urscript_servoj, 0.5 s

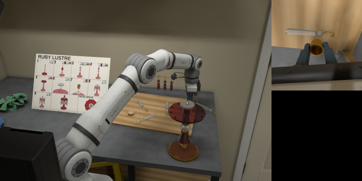R joints 32 54 56 0 70 52, 676 -376 881, 0 0 -100, 99 10 0, 30. Torso joints 426. Camera -516 -348 1607, 85 18 -49, 20 -98 -2
servoj([0.5590, 0.9407, 0.9706, 0.0052, 1.2138, 0.9052])
rq_move(186)
set_torso([0.426])

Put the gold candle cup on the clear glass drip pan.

servoj([0.6007, 0.7558, 1.1789, 0.0068, 1.1967, 0.2596])
rq_move(253)
